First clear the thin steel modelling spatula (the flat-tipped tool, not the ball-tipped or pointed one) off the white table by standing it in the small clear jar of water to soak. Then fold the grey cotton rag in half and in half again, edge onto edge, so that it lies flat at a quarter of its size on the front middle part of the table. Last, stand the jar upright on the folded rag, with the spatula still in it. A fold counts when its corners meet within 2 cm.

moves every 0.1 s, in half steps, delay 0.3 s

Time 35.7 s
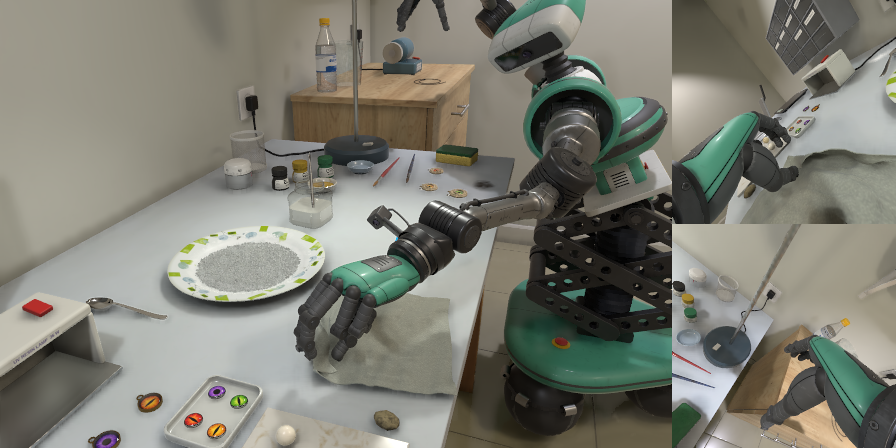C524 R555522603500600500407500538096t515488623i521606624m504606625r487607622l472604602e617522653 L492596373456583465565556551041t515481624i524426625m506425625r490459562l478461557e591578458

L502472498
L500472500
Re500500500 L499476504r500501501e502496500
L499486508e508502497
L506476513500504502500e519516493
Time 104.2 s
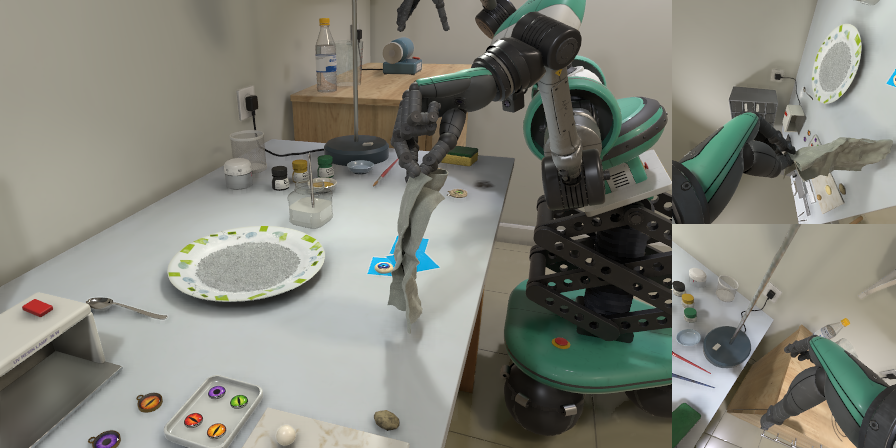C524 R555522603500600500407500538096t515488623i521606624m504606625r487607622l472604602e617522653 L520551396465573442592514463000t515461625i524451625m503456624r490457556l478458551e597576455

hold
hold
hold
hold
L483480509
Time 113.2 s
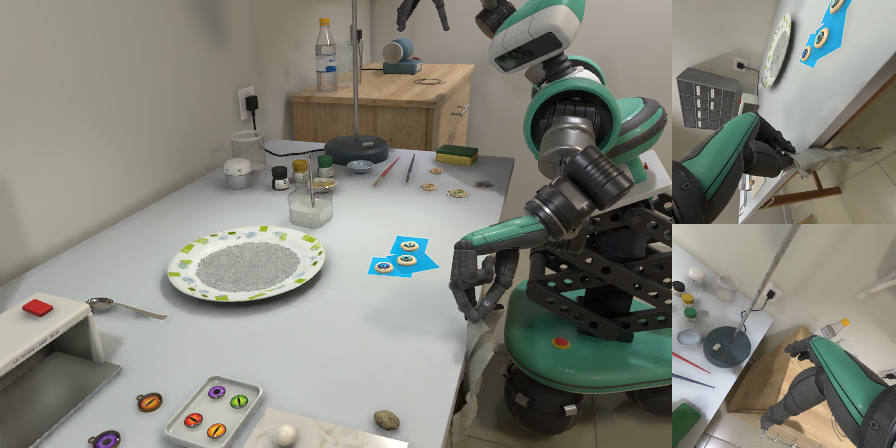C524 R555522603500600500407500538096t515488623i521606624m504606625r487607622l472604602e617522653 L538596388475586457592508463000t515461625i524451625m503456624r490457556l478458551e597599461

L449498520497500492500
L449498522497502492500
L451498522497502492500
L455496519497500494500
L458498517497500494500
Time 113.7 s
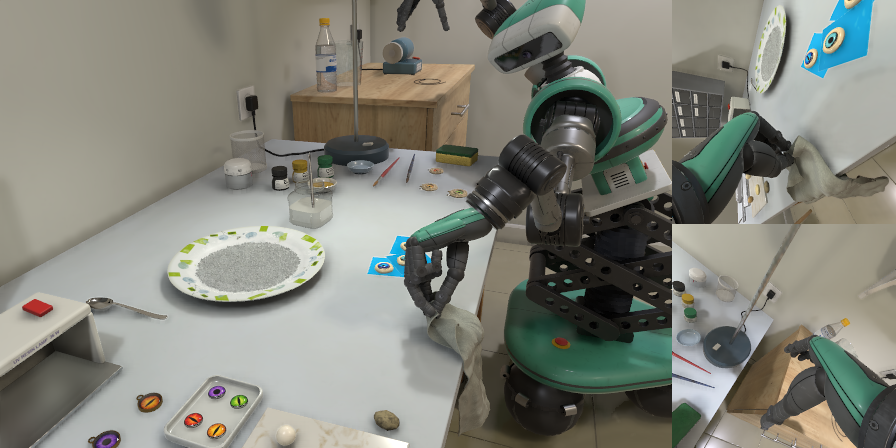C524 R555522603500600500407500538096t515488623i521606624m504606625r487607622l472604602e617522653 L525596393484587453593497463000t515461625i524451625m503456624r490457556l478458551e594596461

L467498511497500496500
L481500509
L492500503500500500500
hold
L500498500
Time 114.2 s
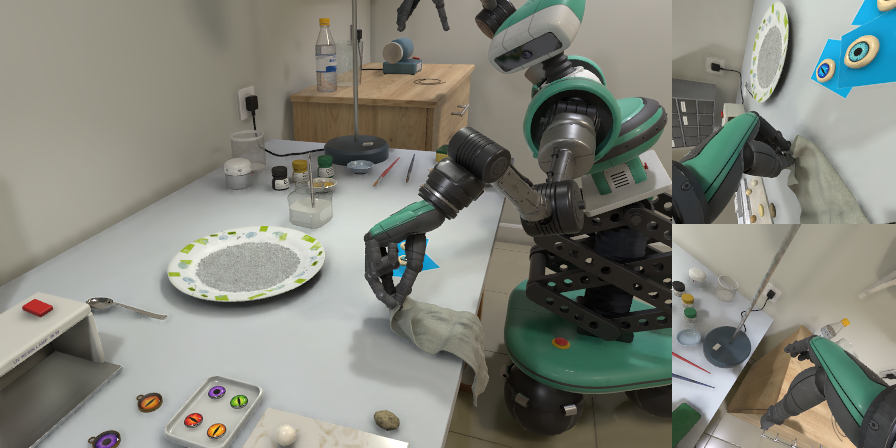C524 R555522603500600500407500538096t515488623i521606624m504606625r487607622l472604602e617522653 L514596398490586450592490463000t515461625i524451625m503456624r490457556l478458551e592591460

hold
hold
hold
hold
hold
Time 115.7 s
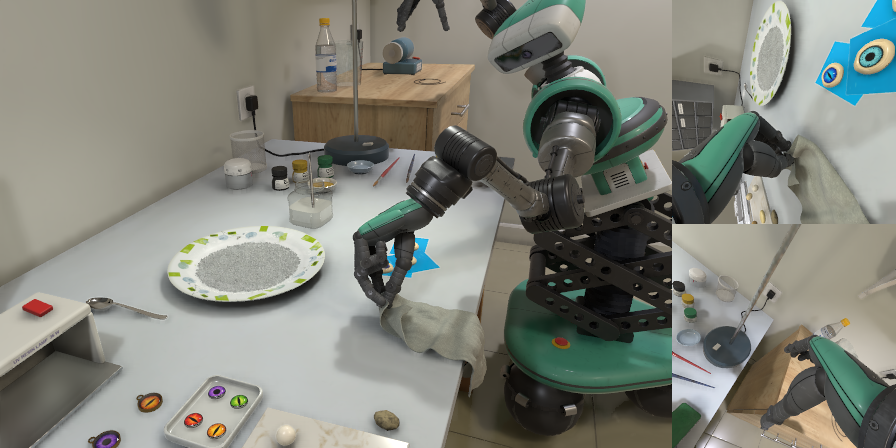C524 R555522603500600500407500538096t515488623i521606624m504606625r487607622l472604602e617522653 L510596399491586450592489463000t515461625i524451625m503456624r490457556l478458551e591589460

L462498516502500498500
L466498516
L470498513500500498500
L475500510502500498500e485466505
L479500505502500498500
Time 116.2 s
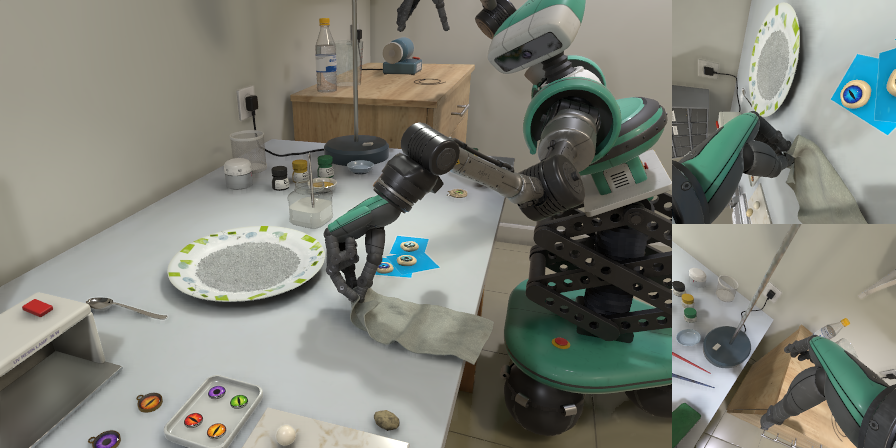C524 R555522603500600500407500538096t515488623i521606624m504606625r487607622l472604602e617522653 L501597404494587450592485463000t515461625i524451625m503456624r490457556l478458551e588580460

L477500508
L477500508500500498500
L483498507
L489496506
hold
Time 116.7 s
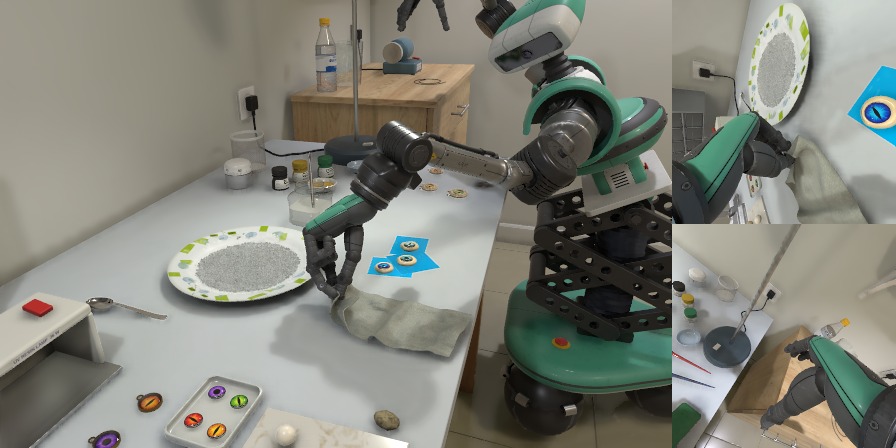C524 R555522603500600500407500538096t515488623i521606624m504606625r487607622l472604602e617522653 L495597406496587451591484463000t515461625i524451625m503456624r490457556l478458551e583574462

L498498500
hold
hold
hold
hold
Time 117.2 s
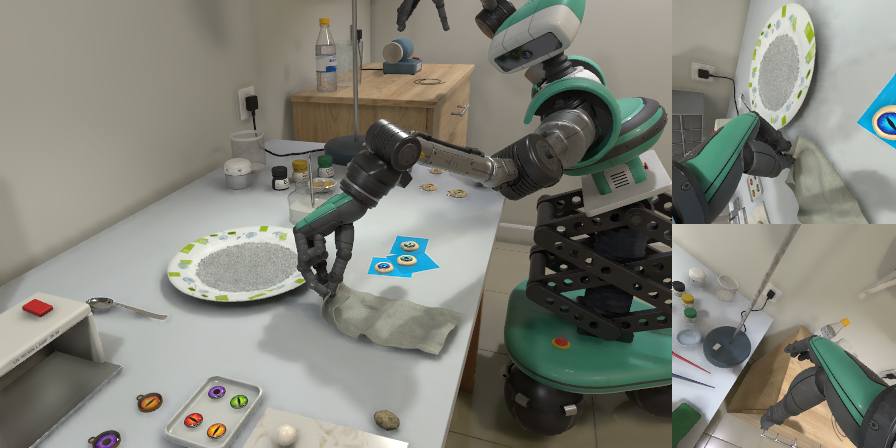C524 R555522603500600500407500538096t515488623i521606624m504606625r487607622l472604602e617522653 L492597407497587451591483463000t515461625i524451625m503456624r490457556l478458551e579573465

L502494500498504502500
L502490500497508505500
L500484500495516509500
L500480502494522513500
L501476504494528515500
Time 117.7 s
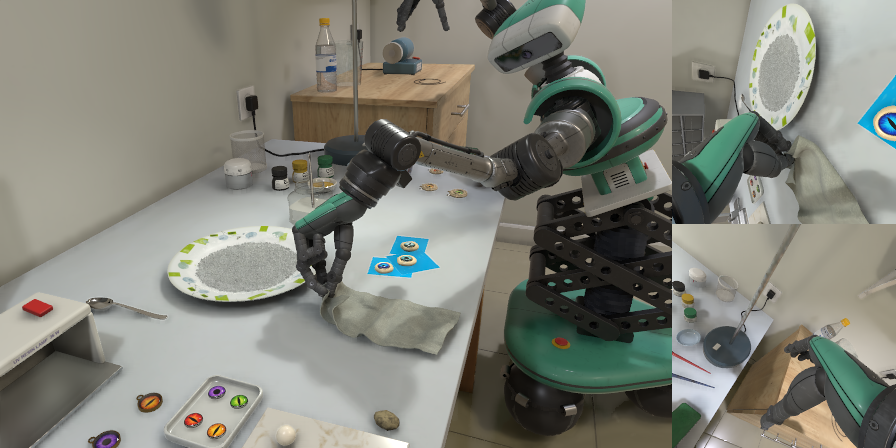C524 R555522603500600500407500538096t515488623i521606624m504606625r487607622l472604602e617522653 L492596407496587451591483462000t515461625i524451625m503456624r490457556l478458551e579573465

L503472504493530517500
L506474501493530517500
L513478494495532517500
L524486486499532516500
L533490480503530518500
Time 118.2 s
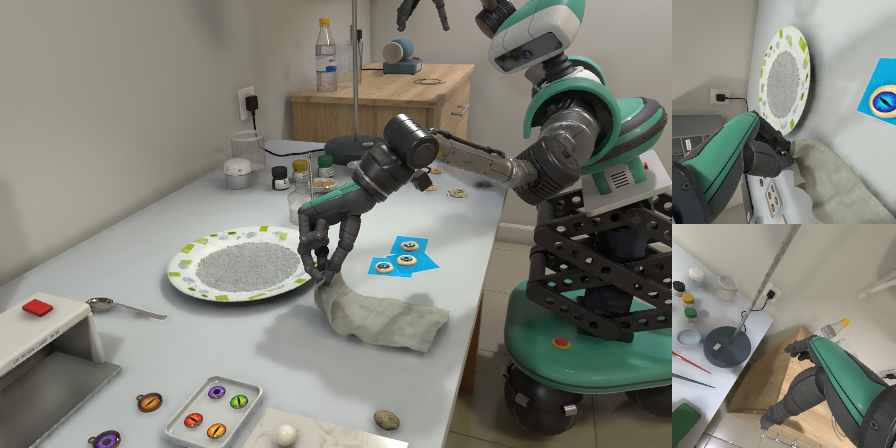C524 R555522603500600500407500538096t515488623i521606624m504606625r487607622l472604602e617522653 L491591407476582449583491445000t515461625i524451625m503456624r490457556l478458551e586574460

L539494480503528516500
L543496477505528515500
L545498477504524514500
L545500477504516512500
L547506478505510507500
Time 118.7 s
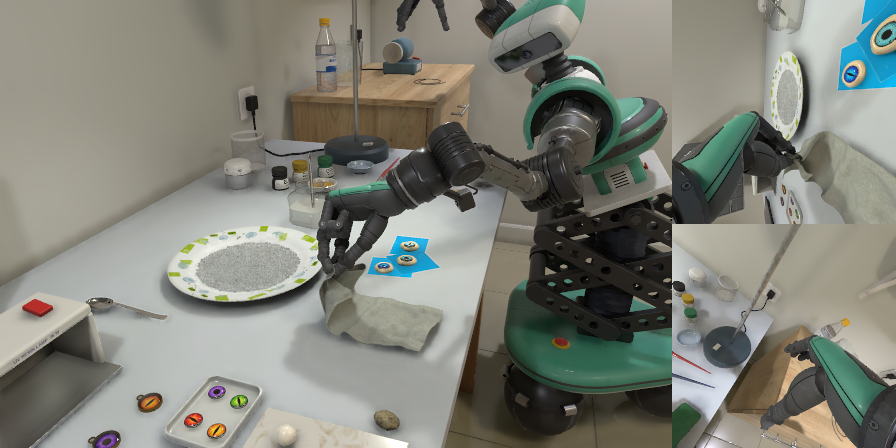C524 R555522603500600500407500538096t515488623i521606624m504606625r487607622l472604602e617522653 L496587405450576459565502424000t515461625i524451625m503456624r490457556l478458551e588577459

L547508476505504503500
L545508479505502503500
L542508481504500501500
L530506485504500501500
L518502489m502505497
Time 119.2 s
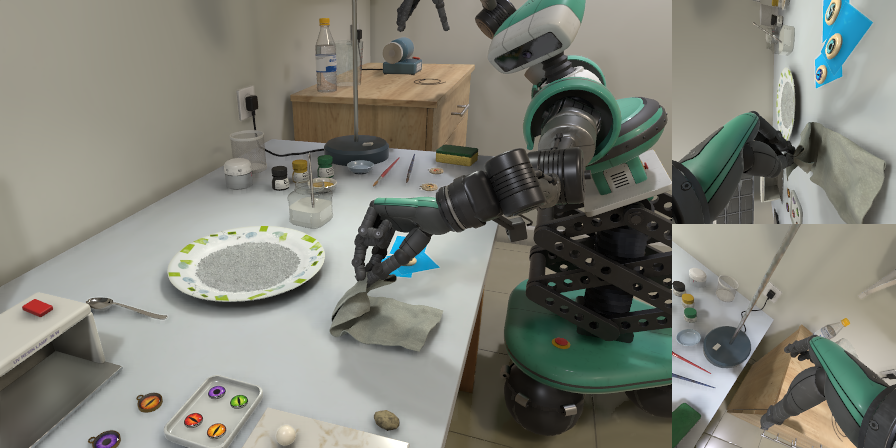C524 R555522603500600500407500538096t515488623i521606624m504606625r487607622l472604602e617522653 L506588400437572470553512416000t515461625i524451625m503456624r490457556l478458551e591576458

L509500494
hold
L502500500
hold
hold
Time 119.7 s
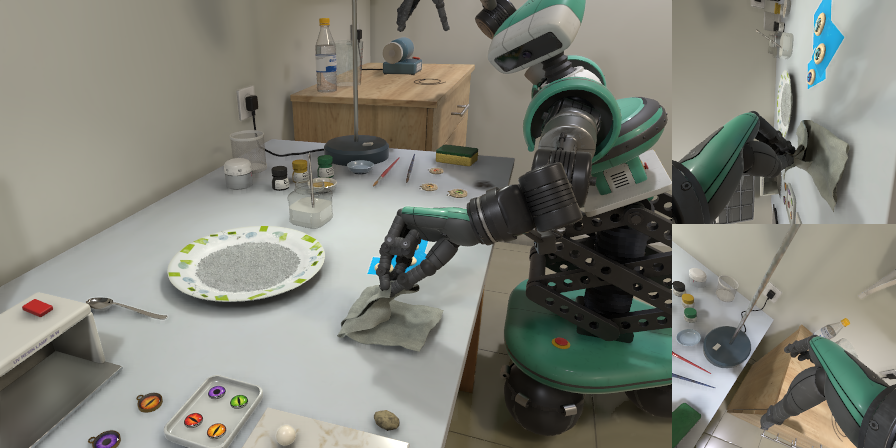C524 R555522603500600500407500538096t515488623i521606624m504606625r487607622l472604602e617522653 L514589396435571473552516416000t515461625i524451625m505455625r490457556l478458551e592576457

hold
hold
L502496498496500501500
L501492496492502503500
L503486493487504506500
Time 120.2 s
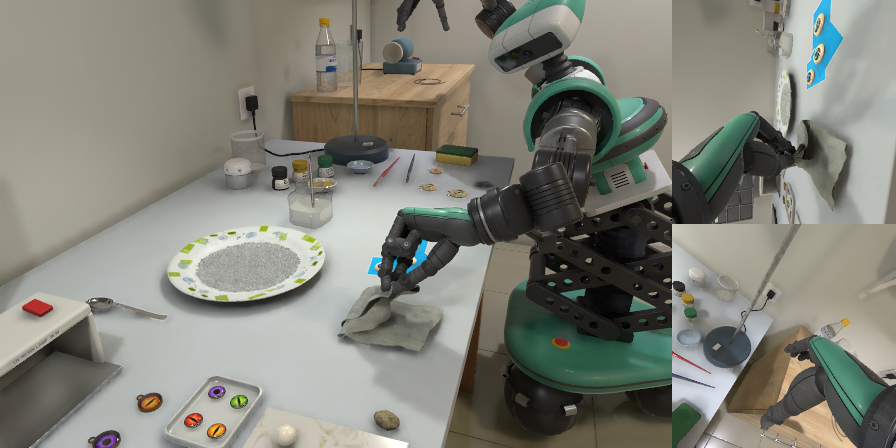C524 R555522603500600500407500538096t515488623i521606624m504606625r487607622l472604602e617522653 L514589396436571473552515416000t516461625i524451625m506455625r490457556l478458551e592576457

L504482489481506509500
L508486485477508510500
L509492482475508510500
L508496485481508509500
L504500489487506506500
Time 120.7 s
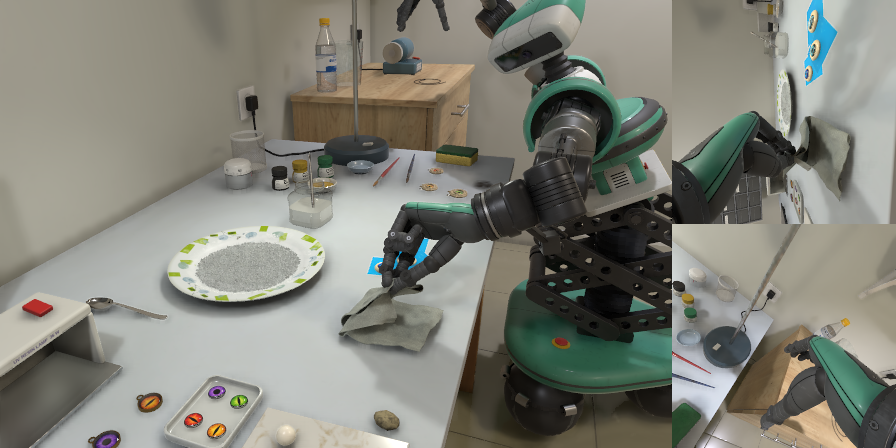C524 R555522603500600500407500538096t515488623i521606624m504606625r487607622l472604602e617522653 L514587394432566468550510414000t516461625i524451625m506455625r490457556l478458551e592577457

L503500493
hold
hold
hold
hold
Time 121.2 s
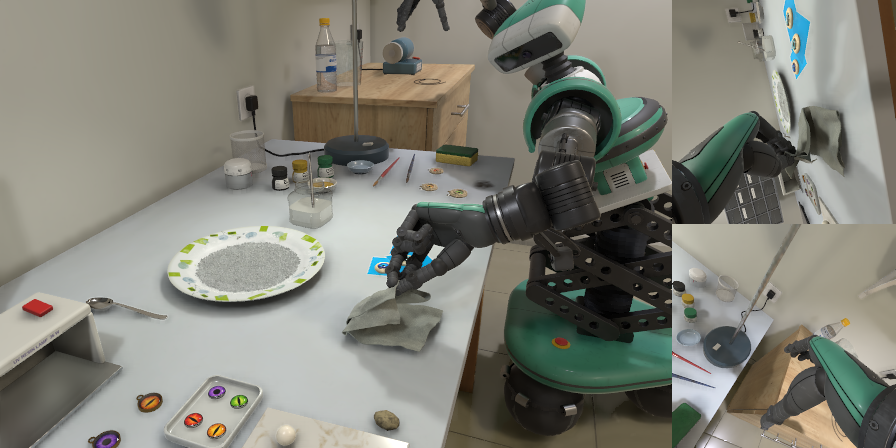C524 R555522603500600500407500538096t515488623i521606624m504606625r487607622l472604602e617522653 L516586391426556464544500410000t516461625i524451625m506455625r490457556l478458551e593577457

L504500497
L507502495500498502500
L511504490
L514508488500498500500
L516508487498496500500
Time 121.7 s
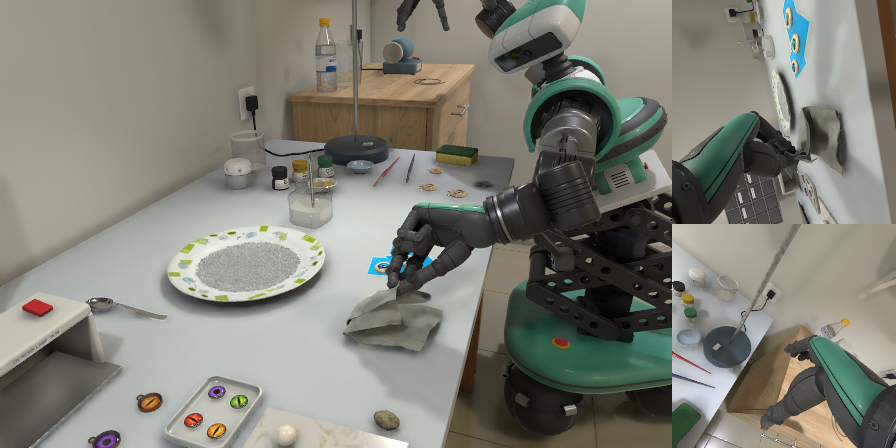C524 R555522603500600500407500538096t515488623i521606624m504606625r487607622l472604602e617522653 L516586390426557463544500410000t516461625i524451625m506455625r490457556l478458551e593577457

L516508487498496500500
L513508490
L509504492500498500500
hold
hold
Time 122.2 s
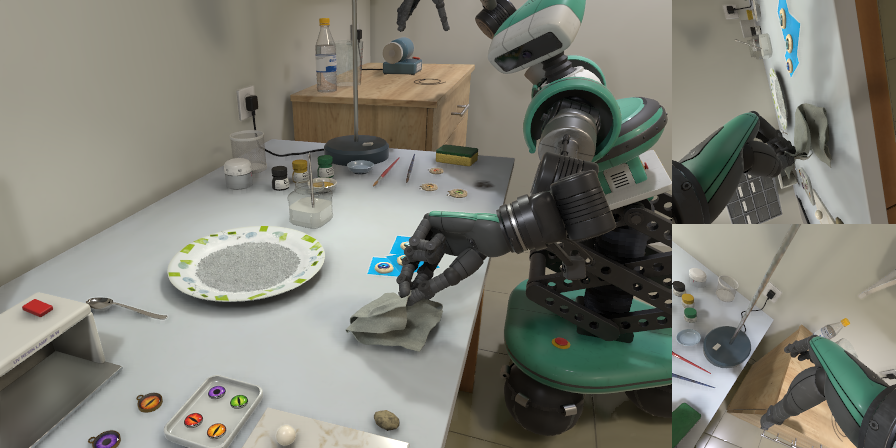C524 R555522603500600500407500538096t515488623i521606624m504606625r487607622l472604602e617522653 L519588387426555461547500411000t516461625i524451625m506455625r490457556l478458551e594578457

hold
hold
L502500502502498498500
L502502502503496495500
L505504505505494491500
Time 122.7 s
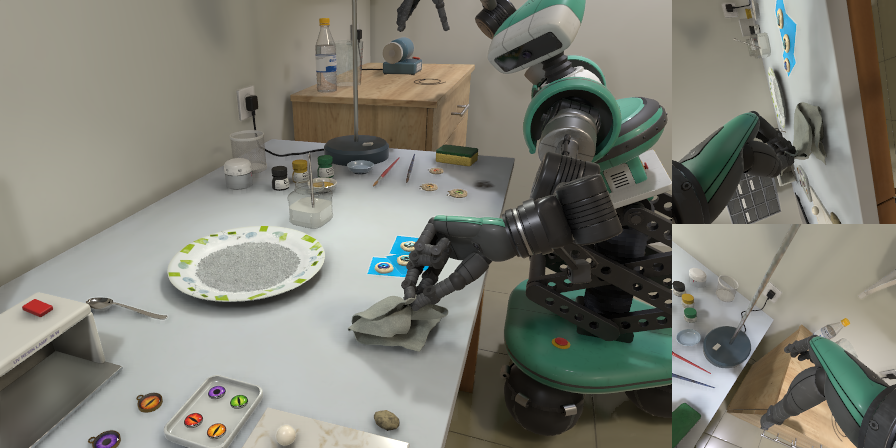C524 R555522603500600500407500538096t515488623i521606624m504606625r487607622l472604602e617522653 L520588386427555461547500412000t516461625i524451625m506455625r490457556l478458551e594578457

L507504507506492489500
L508504509508490487500
L506504511512488484500
L506504513512486484500
L506504513512486484500
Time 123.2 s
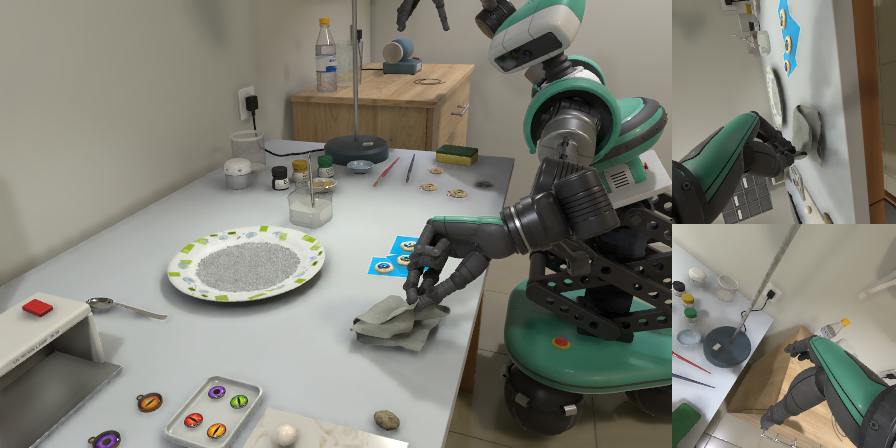C524 R555522603500600500407500538096t515488623i521606624m504606625r487607622l472604602e617522653 L521589387432561460551500414000t516461625i524451625m506455625r490457556l478458551e593581457

L506504513512486484500
L506502511512486486500
L503502508508488489500
L501502506507492493500
hold
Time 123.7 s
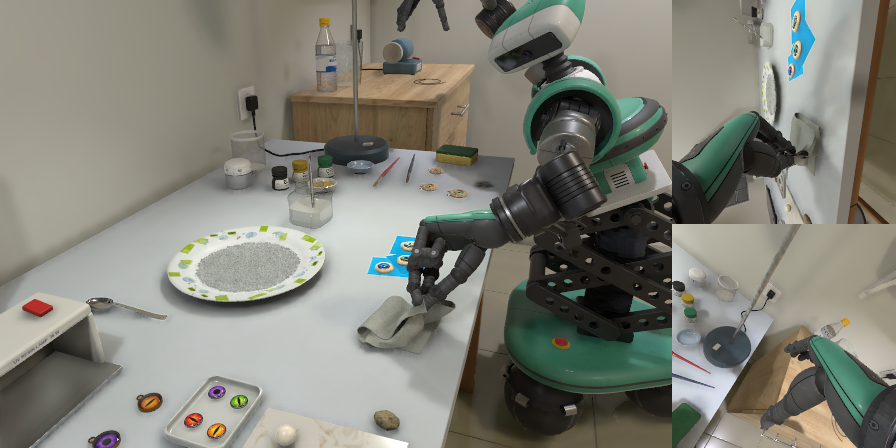C524 R555522603500600500407500538096t515488623i521606624m504606625r487607622l472604602e617522653 L524591390447574459561500421000t516461625i524451625m506455625r490457556l478458551e593584458

hold
hold
L502488502500498500500e508498497
L502474502502492502500
L504456501503486504500
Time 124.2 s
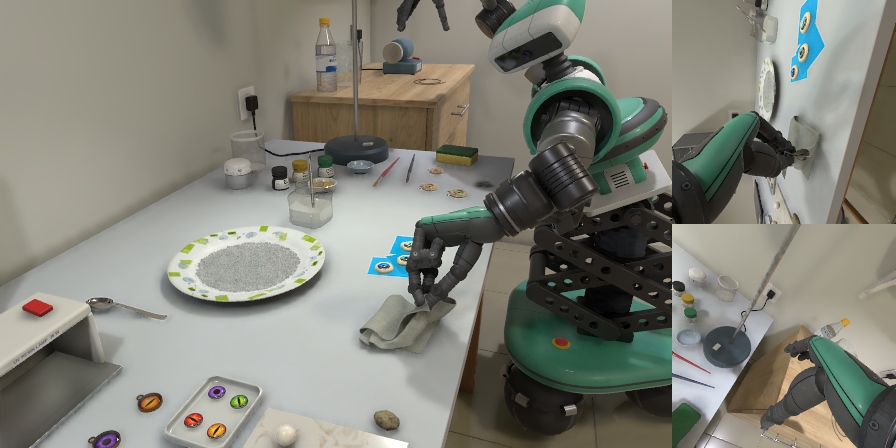C524 R555522603500600500407500538096t515488623i521606624m504606625r487607622l472604602e617522653 L524592392454579459566500425000t516461625i524451625m506455625r490457556l478458551e592585458

L505442503505480505500
L507428503505476507500
L509422503505472507500
L511420502505472507500
L513420504503474508500
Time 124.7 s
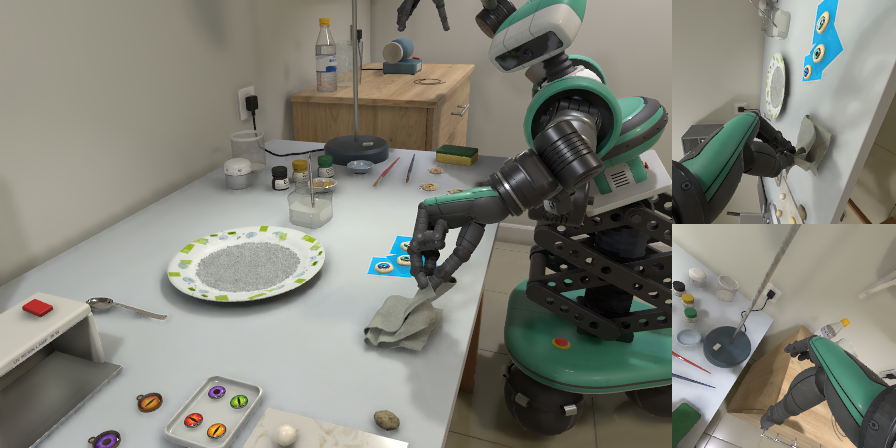C524 R555522603500600500407500538096t515488623i521606624m504606625r487607622l472604602e617522653 L525584392456579457573503431000t516461625i524451625m506455625r490457556l478458551e593585458

L519420503501476508500
L522422500499478508500
L528432498499480506500
L534444495501484506500
L547460488503490506500
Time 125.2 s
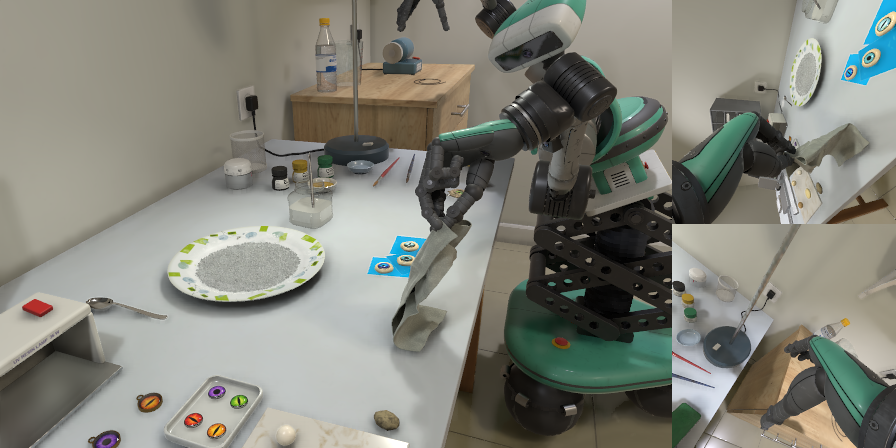C524 R555522603500600500407500538096t515488623i521606624m504606625r487607622l472604602e617522653 L528564392462578450587510451000t516461625i525451625m506455625r490457556l478458551e593581457

L556476483505494503500
L559492478504496501500
L557504479504498501500
L548522482506500499500
L536540486506502499500
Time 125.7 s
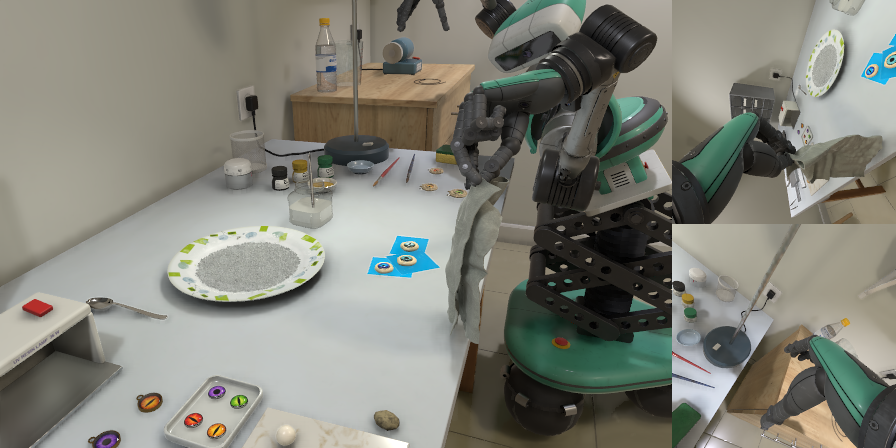C524 R555522603500600500407500538096t515488623i521606624m504606625r487607622l472604602e617522653 L539551390465577446591515462000t516461625i525451625m506455625r490457556l478458551e594576456

L525558490508502497500
L515566494508500497500
L506568497505500495500
L498568500505500495500
L486564504505502493500
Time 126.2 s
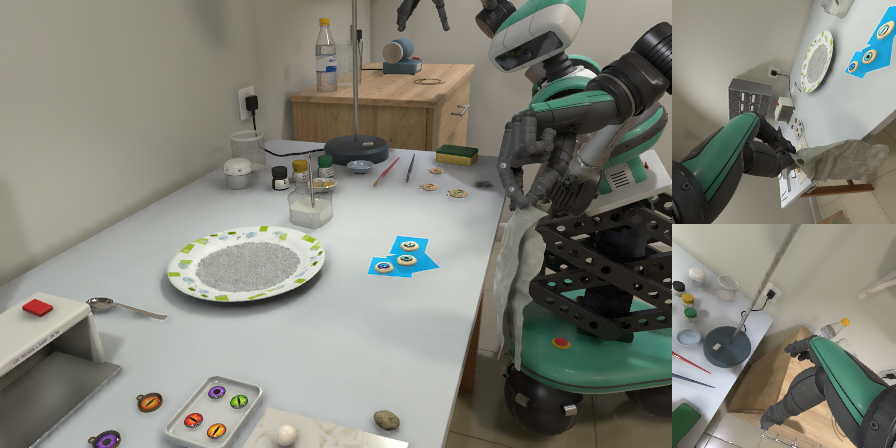C524 R555522603500600500407500538096t515488623i521606624m504606625r487607622l472604602e617522653 L550558386464579451591518463000t516461625i525451625m506455625r490457556l478458551e594579457

L479560507
L473554510499502494500
L468550513497506492500
L462542516494510491500
L460536517491514491500
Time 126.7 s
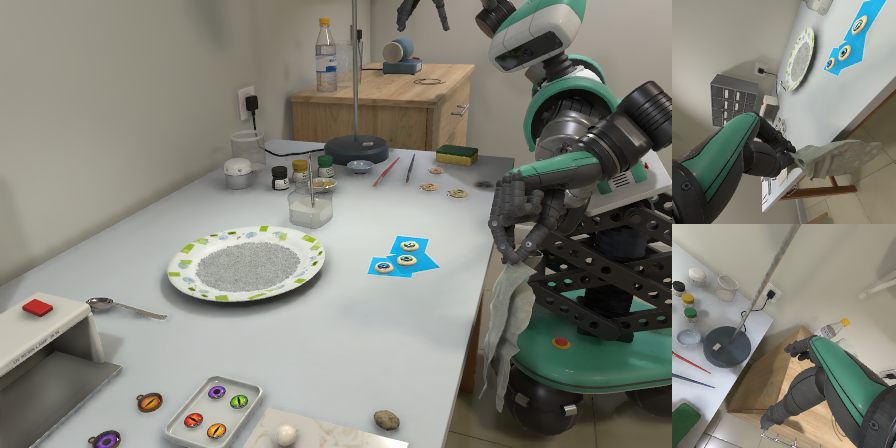C524 R555522603500600500407500538096t515488623i521606624m504606625r487607622l472604602e617522653 L548576386467583454591515463000t516461625i525451625m506455625r490457556l478458551e592589460

L458530519488518490500
L456528519486520490500
L455524519482522491500
L455522519481526493500
L456516519479528493500
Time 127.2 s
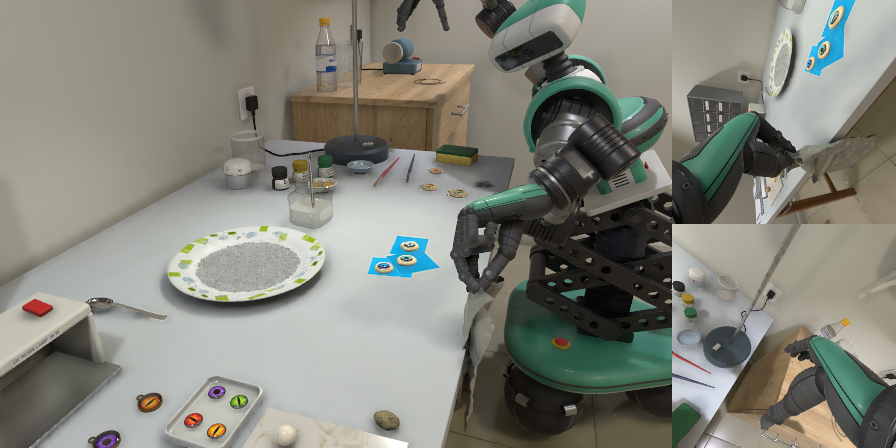C524 R555522603500600500407500538096t515488623i521606624m504606625r487607622l472604602e617522653 L538587391469582452588505453000t516461625i524451625m506455625r490457556l478458551e591595463

L456516519479530493500
L459514521479530495500
L458514519479530495500
L460512519479530497500
L462510516482528499500
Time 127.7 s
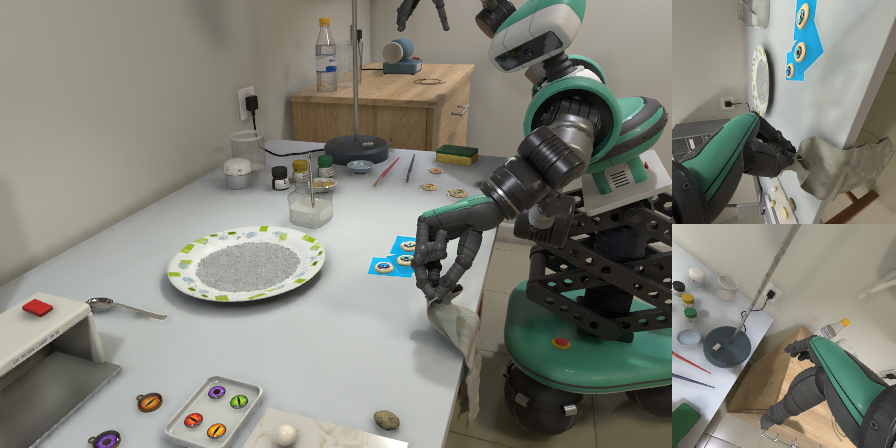C524 R555522603500600500407500538096t515488623i521606624m504606625r487607622l472604602e617522653 L526592395464576446575489434000t516461625i525451625m506455625r490457556l478458551e591597463

L462510516484526501500
L464508516484526501500
L468508513484524501500
L471506511486522502500
L477504510490516502500
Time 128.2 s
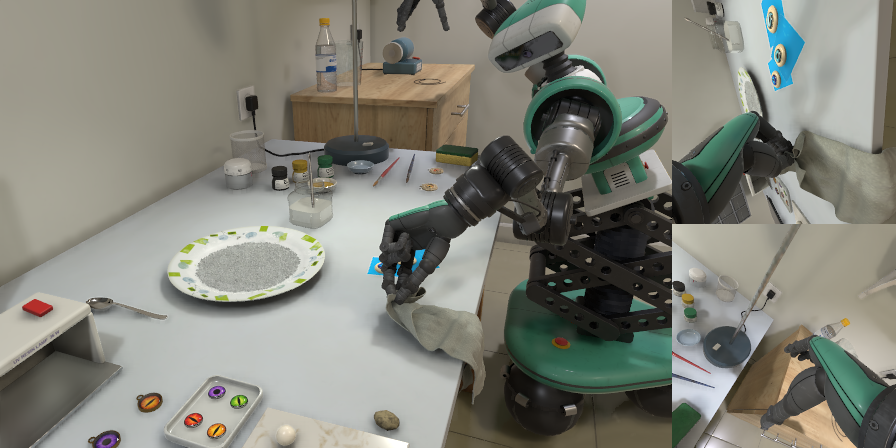C524 R555522603500600500407500538096t515488623i521606624m504606625r487607622l472604602e617522653 L515595400451567444555474421000t516461625i524451625m506455625r490457556l478458551e590597464

L485502506494510501500
hold
L500500500500502500500
hold
hold
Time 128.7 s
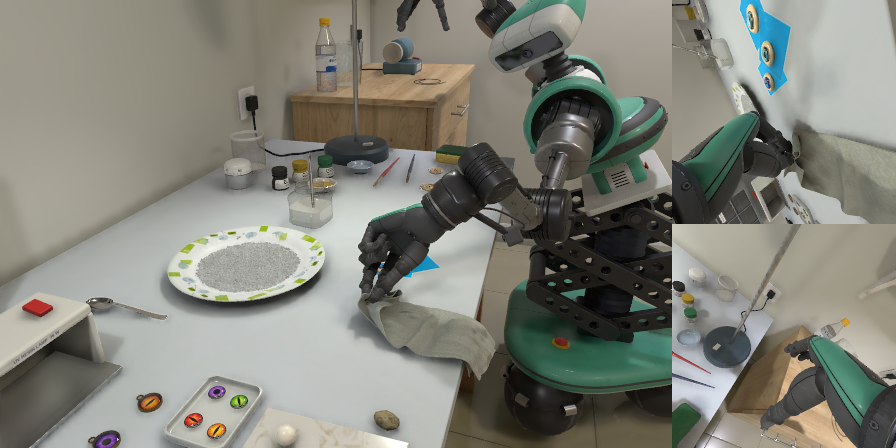C524 R555522603500600500407500538096t515488623i521606624m504606625r487607622l472604602e617522653 L508597403442561446542466416000t516461625i524451625m506455625r490457556l478458551e589595463

hold
L500498502499498496500
L498498502501494492500
L494498503504488485500
L492496503505482479500
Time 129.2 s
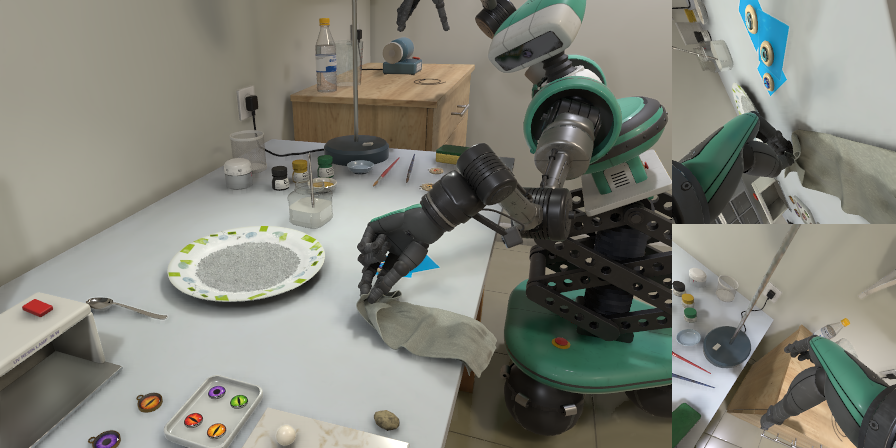C524 R555522603500600500407500538096t515488623i521606624m504606625r487607622l472604602e617522653 L508597403441561447541466416000t516461625i524451625m506455625r490457556l478458551e589595463

L492496503506480475500
L492496503506478473500
L494498503502478475500
L494500503498476476500
L492502503495476479500
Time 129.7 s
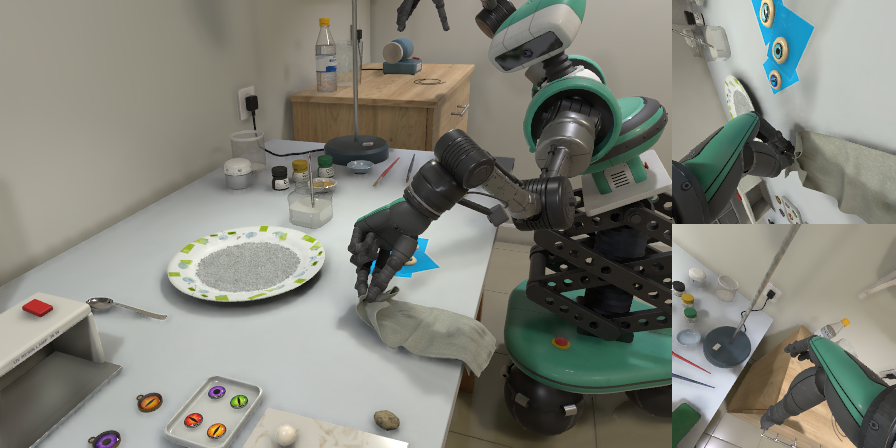C524 R555522603500600500407500538096t515488623i521606624m504606625r487607622l472604602e617522653 L507597403458570442545461420000t516461625i524451625m506455625r490457556l478458551e588588462

L492504501491474479500e488460500
L492508503491474479500e478476514
L494508501489476480500e463488524
L492504503485476480500
L490504504483476481500
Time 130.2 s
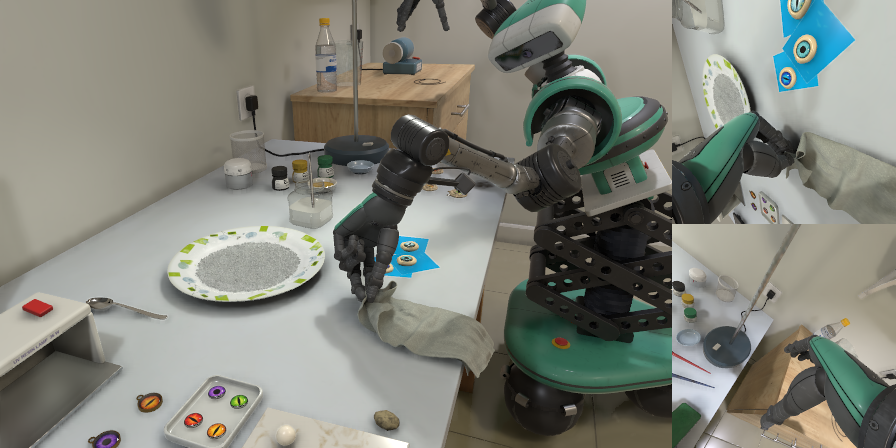C524 R555522603500600500407500538096t515488623i521606624m504606625r487607622l472604602e617522653 L507597403488574434552448432000t516461625i524451625m506455625r490457556l478458551e586576460

L491504506481478483500
L491502506481480483500
L492502503486484486500
L494500503491490491500
hold
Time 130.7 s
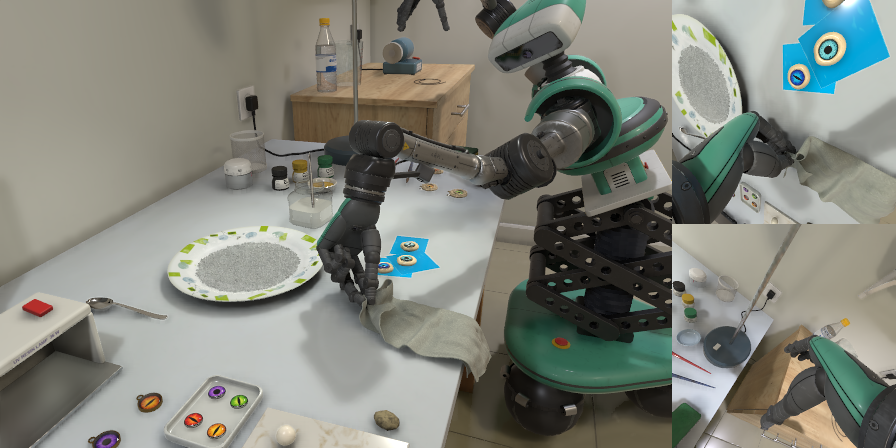C524 R555522603500600500407500538096t515488623i521606624m504606625r487607622l472604602e617522653 L506599404516564425555431452000t516460625i524451625m506455625r490457556l478458551e576574468

L500500500498500498500
L500498500498500500500
hold
hold
hold
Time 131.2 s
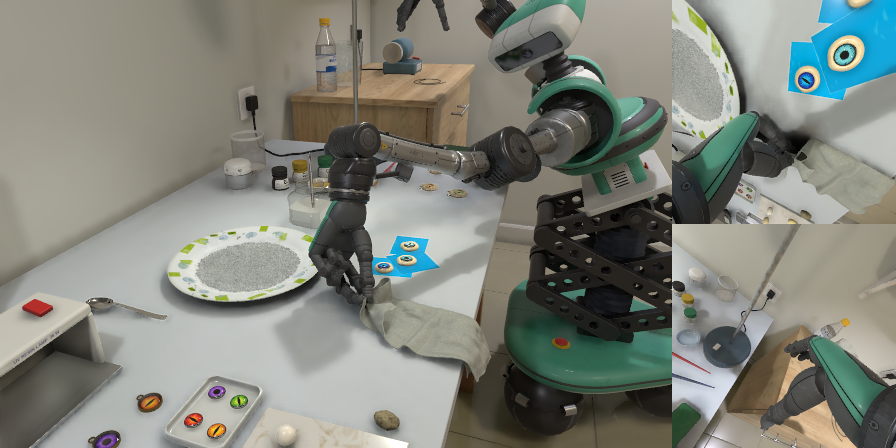C524 R555522603500600500407500538096t515488623i521606624m504606625r487607622l472604602e617522653 L505598404527557422553424463000t516460625i524451625m506455625r490457556l478458551e571571472

L500500500502498502500
L498498500505496505500t500487495i498506497m499502497r500501502l500500501
L494496501506494509500t499498498i499496499m500492499r501504504l501503503
L494492501508492513500t499507500i500488501m500484500r500502508l501502505
L492492501511490516500t499509500i500486501m501483501r500501505l500501504
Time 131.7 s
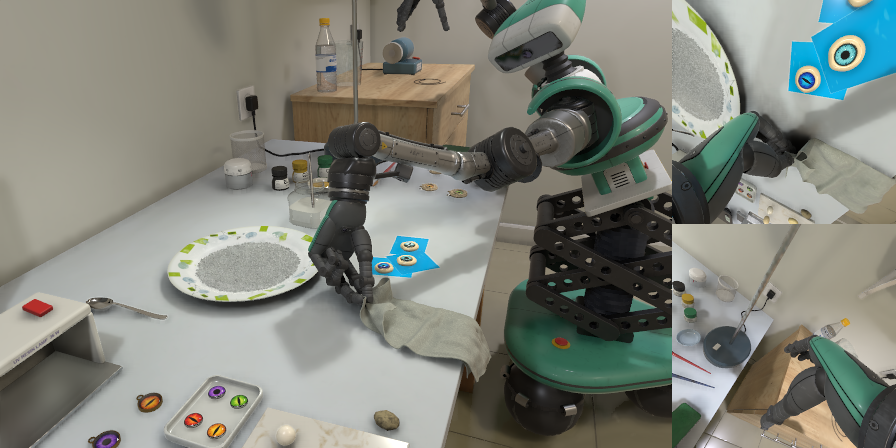C524 R555522603500600500407500538096t515488623i521606624m504606625r487607622l472604602e617522653 L505598404527557422554424463000t516460625i524451625m506455625r490457556l478458551e571572472

L492492501511488520500t499511501i499488499m500486501r500500504l500500503
L490492500512486522500t500505500i499496499m500495501r500500502
L491494497514484524500t500501500r500500502l500500502
L490492500516484526500m500502500r500500502
L492492499516482524500i500501500r500500502l501500502
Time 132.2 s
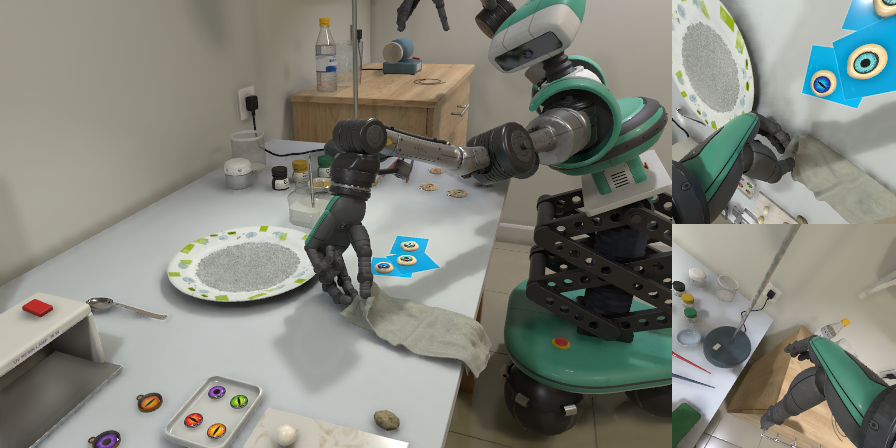C524 R555522603500600500407500538096t515488623i521606624m504606625r487607622l472604602e617522653 L503597405525566429566435462015t515468624i524438626m506438625r490460563l478460556e571569472

L492492499516480524500
L495492497516480524500
L499488496516480524500l500500501
L504486497518480523500
L506486497518478521500
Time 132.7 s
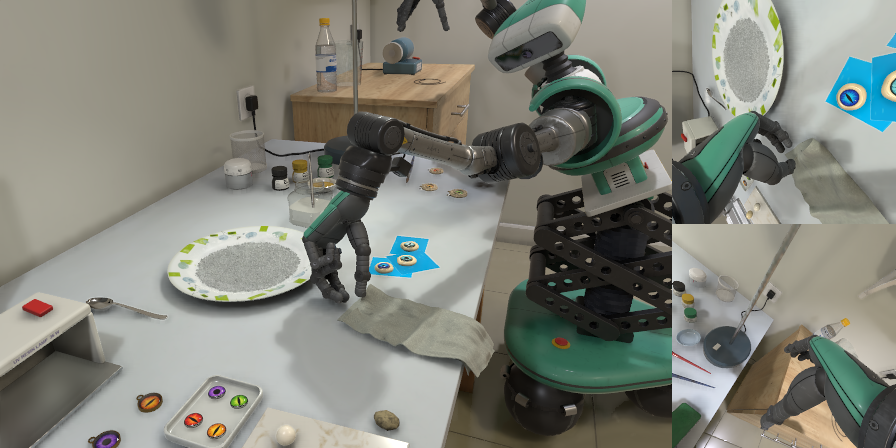C524 R555522603500600500407500538096t515488623i521606624m504606625r487607622l472604602e617522653 L501596405519580443583456467017t515469624i523437625m506438625r490460566l479461559e573569471

L506486497518478521500
L506486497518478521500
L508484497518478521500
L508486497516480522500
L508486497515482520500
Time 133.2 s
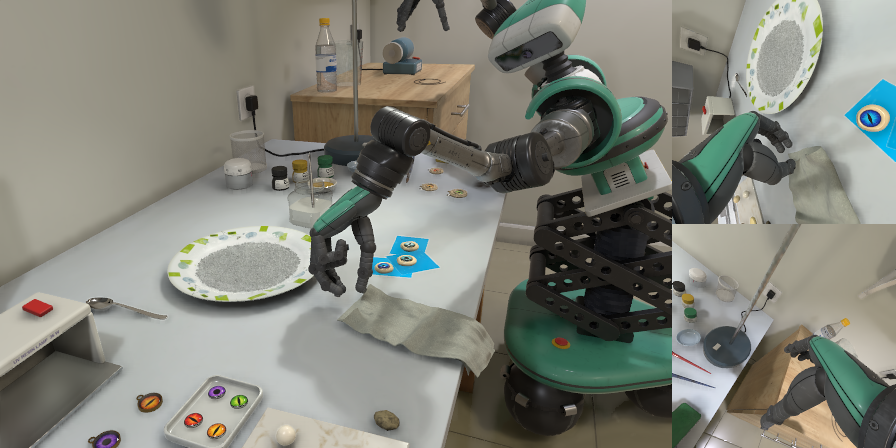C524 R555522603500600500407500538096t515488623i521606624m504606625r487607622l472604602e617522653 L501594405511590459595479479016t515469624i523438625m506438625r490460566l479461560e578572466

L506490499512486514500
L504494499508490509500e509510494
hold
L502498500500498502500
hold
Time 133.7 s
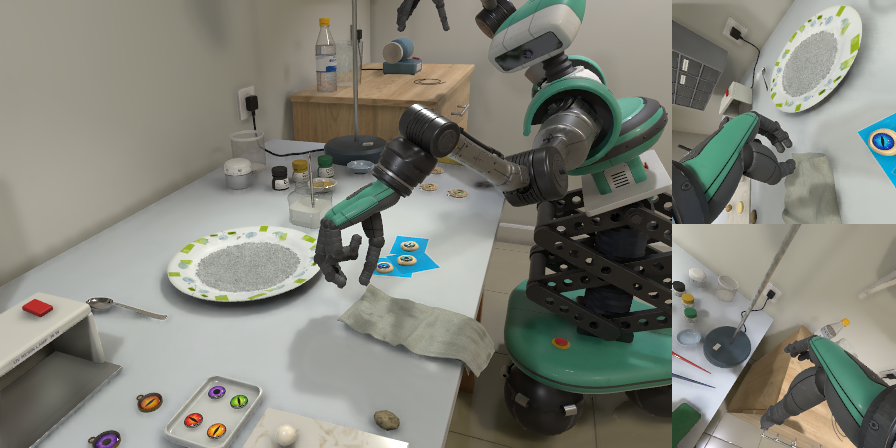C524 R555522603500600500407500538096t515488623i521606624m504606625r487607622l472604602e617522653 L502591405501596473600498494016t515469624i523438625m506438625r490460566l479461560e583577462

L500500500
hold
hold
L506498497499502504500t500503500i500497500m500497500
L515498494498502511500t500509500i500491500m500491500
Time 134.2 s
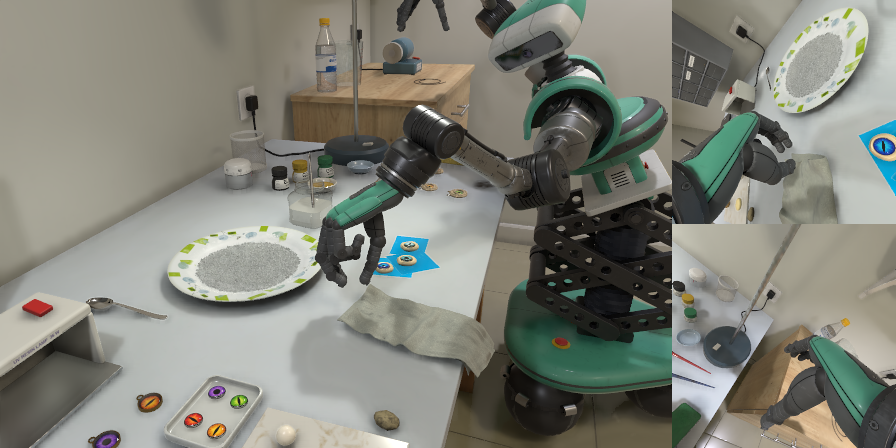C524 R555522603500600500407500538096t515488623i521606624m504606625r487607622l472604602e617522653 L502591405499597474600500497016t515469624i523438625m506438625r490460566l479461560e584578462

L530498483493504517500t500512500i500488500m500487500
L547496474490504524500t500510500
L557496466489506530500
L563498464487506534500i500498500
L563498464485506535500
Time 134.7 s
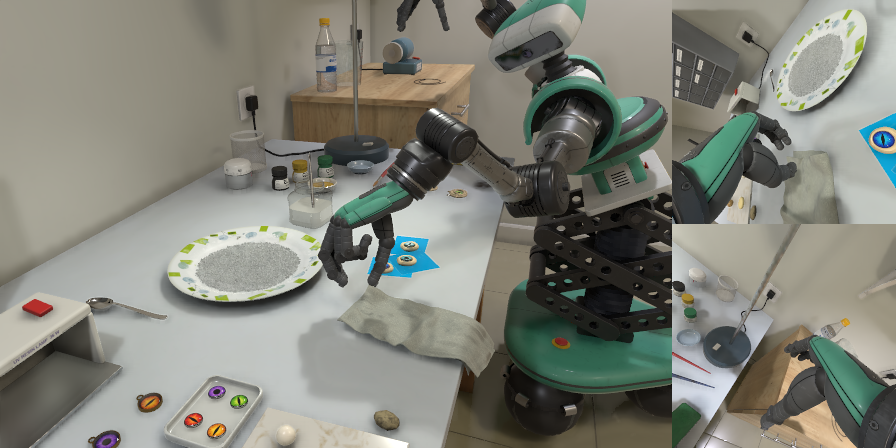C524 R555522603500600500407500538096t515488623i521606624m504606625r487607622l472604602e617522653 L503590404494596473600505496026t515474624i523432625m506432625r490460566l479461560e585585463

L563498464485506535500
L561500464487506534500
L561504462489506534500
L563508462492504536500
L564512459494502537500
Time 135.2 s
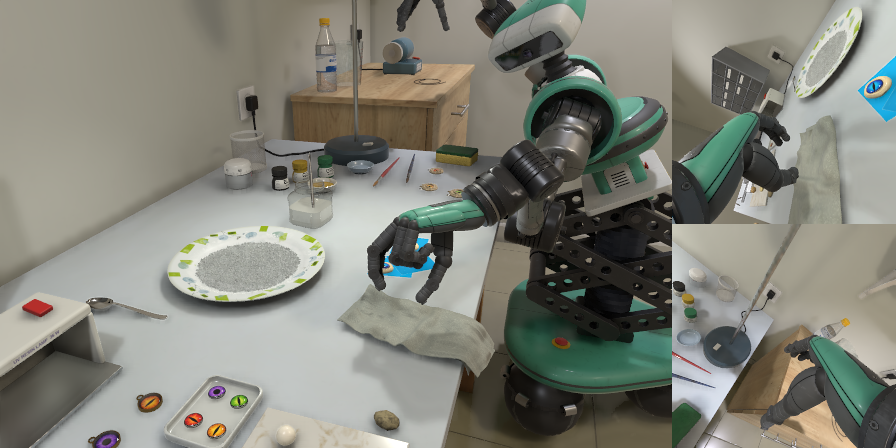C524 R555522603500600500407500538096t515488623i521606624m504606625r487607622l472604602e617522653 L519589394462585463592536487042t515482624i523425625m506424625r490460566l479461560e588602468

L564514459498502537500
L564516457500502536500
L562516458498502539500
L558522460500500536500
L549530468501498534500
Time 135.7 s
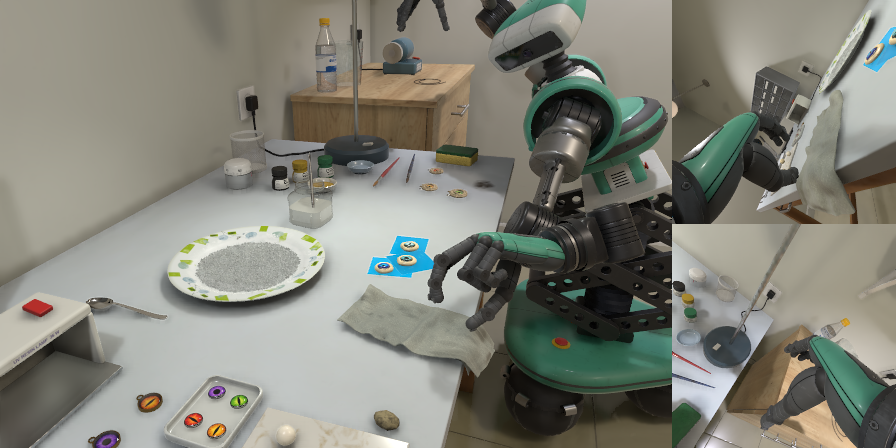C524 R555522603500600500407500538096t515488623i521606624m504606625r487607622l472604602e617522653 L534591384435565460575563481042t515482624i523425625m506424625r490460566l479461560e590607470

L539540476503496530500
L527546481502496526500
L518544489503494522500
L511536494505496515500
L506524497504496510500
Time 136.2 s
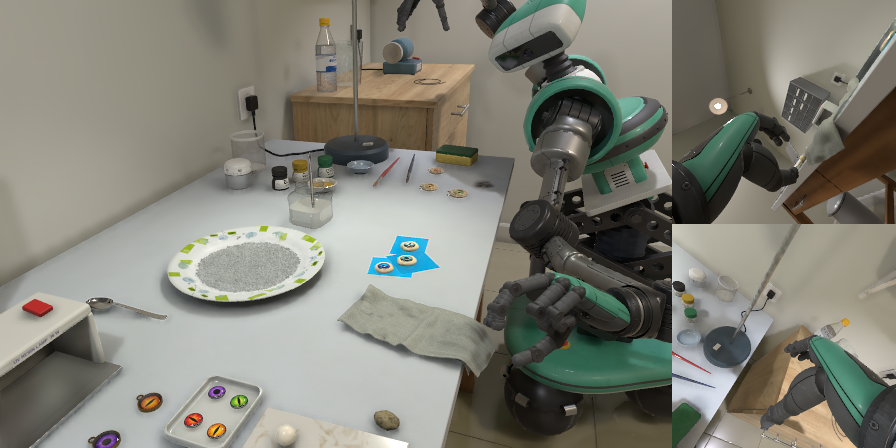C524 R555522603500600500407500538096t515488623i521606624m504606625r487607622l472604602e617522653 L547597374418540460550584481042t515482624i523425625m506424625r490460566l479461560e593606467

L504510497501498504500
hold
hold
L500498500500500500500
L498500500t500499500
